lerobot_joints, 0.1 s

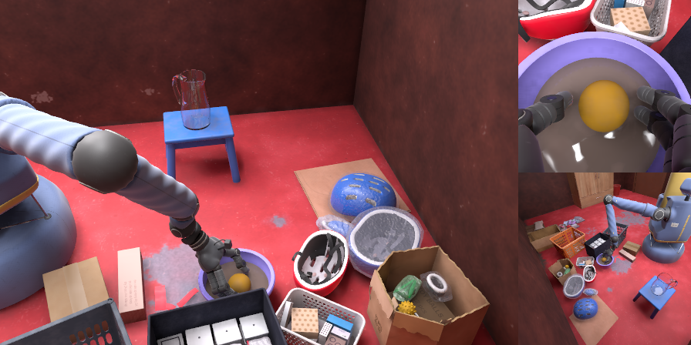R joints 23 108 -75 124 -31 -48 -102, 341 -827 105, 23 -56 -79, -93 -38 0, 87, tips 0 -56 177, 15 53 178, -15 54 178. Torso joints 9. Camera -391 -1457 1293, 63 47 -62, 59 -80 -1
{"j1.pos": 22.9, "j2.pos": 108.1, "j3.pos": -74.6, "j4.pos": 123.9, "j5.pos": -30.8, "j6.pos": -47.5, "j7.pos": -102.0, "grip.pos": 57, "thumb_x.pos": 0.0, "thumb_y.pos": -55.6, "thumb_z.pos": 176.5, "index_x.pos": 15.2, "index_y.pos": 53.4, "index_z.pos": 178.0, "middle_x.pos": -15.2, "middle_y.pos": 53.8, "middle_z.pos": 178.4, "t1.pos": 8.9}

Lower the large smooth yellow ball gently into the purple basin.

{"j1.pos": 22.9, "j2.pos": 108.1, "j3.pos": -74.6, "j4.pos": 123.9, "j5.pos": -30.8, "j6.pos": -47.5, "j7.pos": -102.0, "grip.pos": 58, "thumb_x.pos": 0.0, "thumb_y.pos": -56.6, "thumb_z.pos": 176.5, "index_x.pos": 15.2, "index_y.pos": 54.9, "index_z.pos": 177.9, "middle_x.pos": -15.2, "middle_y.pos": 55.1, "middle_z.pos": 178.3, "t1.pos": 8.9}
